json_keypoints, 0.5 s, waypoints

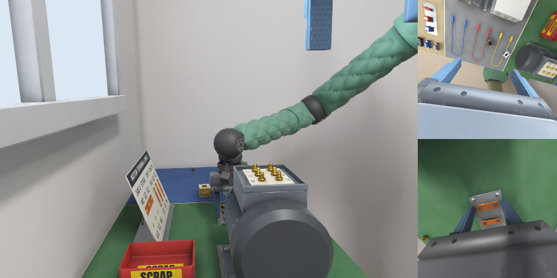R 716 -289 25, 0 0 -100, 100 -7 0, 60. L 734 349 432, 0 0 -100, 0 -100 0, 110. Base. Camera 861 558 389, -10 -98 -16, -99 11 -3
{"right": {"points": [715.8, -289.3, 144.8, 676.3, -286.2, 24.8, 755.8, -292.0, 24.9]}, "left": {"points": [734.4, 349.5, 551.7, 734.1, 284.3, 431.8, 734.1, 414.3, 431.7]}, "base": [0.0, 0.0, 0.000]}

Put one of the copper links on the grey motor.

{"right": {"points": [715.9, -288.8, 143.2, 685.3, -286.4, 23.2, 746.6, -290.8, 23.3]}, "left": {"points": [734.0, 349.3, 551.9, 733.9, 284.3, 431.9, 733.9, 414.3, 431.9]}, "base": [0.0, 0.1, 0.000]}
